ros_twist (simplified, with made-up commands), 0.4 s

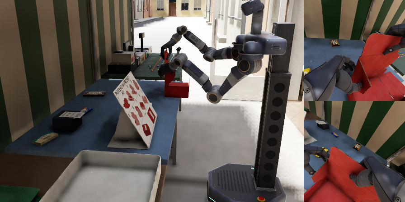R 588 -245 1055, -4 26 -97, 97 24 2, 0, tips 21 44 123, 16 55 125, 4 53 125, -13 49 122, -28 50 109. L 564 -123 978, -5 -76 -64, -100 7 0, 45, tips 14 -16 125, 21 -76 125, 4 -76 125, -13 -76 122, -27 -79 110. Base. Camera 319 1761 1398, 18 -93 -31, -98 -18 -1

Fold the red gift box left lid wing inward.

right_twist: {linear: {x: 0.000, y: 0.000, z: 0.000}, angular: {x: 0.00, y: 0.00, z: 0.00}}
right_gripper: {position: 0.000}
right_thumb: {thumb_x: 0.000, thumb_y: 0.000, thumb_z: 0.000}
right_index: {index_x: 0.000, index_y: 0.000, index_z: 0.000}
right_middle: {middle_x: 0.000, middle_y: 0.000, middle_z: 0.000}
right_ring: {ring_x: 0.000, ring_y: 0.000, ring_z: 0.000}
right_little: {little_x: 0.000, little_y: 0.000, little_z: 0.000}
left_twist: {linear: {x: 0.003, y: -0.044, z: -0.001}, angular: {x: 0.00, y: 0.00, z: -0.13}}
left_gripper: {position: 0.047}
left_thumb: {thumb_x: 0.000, thumb_y: 0.000, thumb_z: 0.000}
left_index: {index_x: 0.000, index_y: 0.000, index_z: 0.000}
left_middle: {middle_x: 0.000, middle_y: 0.000, middle_z: 0.000}
left_ring: {ring_x: 0.000, ring_y: 0.000, ring_z: 0.000}
left_little: {little_x: 0.000, little_y: 0.000, little_z: 0.000}
cmd_vel: {linear: {x: 0.000, y: 0.000}, angular: {z: 0.000}}
